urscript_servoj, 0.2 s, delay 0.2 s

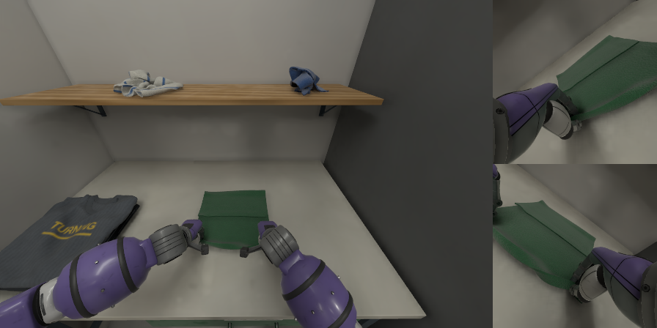R joints 32 12 -34 106 -6 -77 36, 474 -60 816, 4 0 -100, 100 1 4, 0, tips 13 43 122, 19 59 125, 4 57 125, -13 52 122. L joints 52 47 -61 110 14 -65 64, 480 169 818, 4 0 -100, -100 -1 -4, 3, tips 17 -43 121, 22 -60 125, 4 -61 126, -13 -54 122. Torso joints 471. Base. Head 0 34. Camera 154 0 1379, 83 0 -56, 0 -100 0
servoj([0.5627, 0.2063, -0.5853, 1.8552, -0.1034, -1.3390, 0.6259]) # right
rq_move(255) # right
set_thumb([0.013, 0.043, 0.122]) # right
set_index([0.019, 0.059, 0.125]) # right
set_middle([0.004, 0.057, 0.125]) # right
set_ring([-0.013, 0.052, 0.122]) # right
servoj([0.9073, 0.8137, -1.0562, 1.9177, 0.2490, -1.1391, 1.1176]) # left
rq_move(248) # left
set_thumb([0.017, -0.043, 0.121]) # left
set_index([0.022, -0.060, 0.125]) # left
set_middle([0.004, -0.061, 0.126]) # left
set_ring([-0.013, -0.054, 0.122]) # left
set_torso([0.471])
set_base([0.000, 0.000, 0.0000])
set_head([-0.0014, 0.5986])

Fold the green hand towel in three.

servoj([0.6039, 0.2092, -0.5853, 1.8880, -0.0724, -1.4113, 0.6182]) # right
set_thumb([0.019, 0.066, 0.111]) # right
set_index([0.020, 0.040, 0.118]) # right
set_middle([0.004, 0.048, 0.121]) # right
servoj([0.9408, 0.8207, -1.0395, 1.9460, 0.3056, -1.1860, 1.0906]) # left
rq_move(255) # left
set_thumb([0.018, -0.064, 0.111]) # left
set_index([0.020, -0.042, 0.118]) # left
set_middle([0.005, -0.050, 0.121]) # left
set_base([0.000, 0.000, -0.0001])
set_head([-0.0031, 0.5983])
